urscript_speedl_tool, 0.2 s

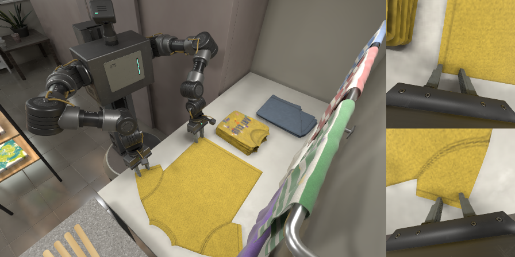R -195 813 513, 13 99 -11, -64 0 -77, 39. L 64 814 721, 13 99 -11, -64 0 -77, 39. Base. Camera 1649, 3 72 70, 100 -4 0

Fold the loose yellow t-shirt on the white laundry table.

speedl(in_tool([0.000, 0.000, 0.000, 0.00, 0.00, 0.00]), a=5) # right
rq_move(164) # right
speedl(in_tool([0.000, 0.000, 0.000, 0.00, 0.00, 0.00]), a=5) # left
rq_move(166) # left
set_base([0.000, 0.000, 0.00])
